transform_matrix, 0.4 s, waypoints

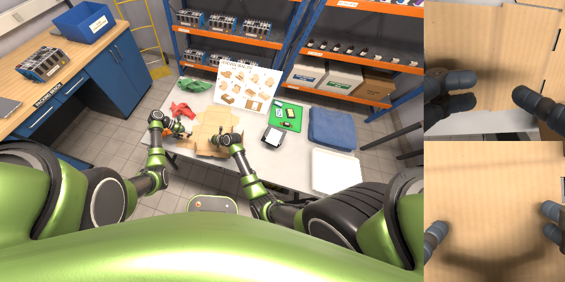R 518 -17 21, 38 -5 -92, -5 -100 3, 90, tips 0 -54 145, 12 52 147, -12 55 145. L 525 210 40, -1 -28 -96, -5 -96 28, 30, tips 0 24 129, 12 -23 130, -12 -23 131. Base. Camera 92 5 872, 45 3 -89, 6 -100 0
right matrix: 0.923 -0.051 0.382 0.518 -0.034 -0.998 -0.051 -0.017 0.384 0.034 -0.923 0.021; gripper: 0.090; thumb: 0.000 -0.054 0.145; index: 0.012 0.052 0.147; middle: -0.012 0.055 0.145
left matrix: 0.999 -0.048 -0.011 0.525 -0.049 -0.958 -0.282 0.210 0.003 0.282 -0.959 0.040; gripper: 0.030; thumb: 0.000 0.024 0.129; index: 0.012 -0.023 0.130; middle: -0.012 -0.023 0.131
base: 0.000 0.000 0.000

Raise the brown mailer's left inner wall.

right matrix: 0.927 -0.047 0.373 0.516 -0.027 -0.998 -0.058 -0.019 0.375 0.043 -0.926 0.008; gripper: 0.088; thumb: 0.000 -0.053 0.146; index: 0.012 0.051 0.147; middle: -0.012 0.052 0.146
left matrix: 0.998 -0.057 -0.010 0.532 -0.058 -0.973 -0.223 0.259 0.003 0.223 -0.975 0.003; gripper: 0.029
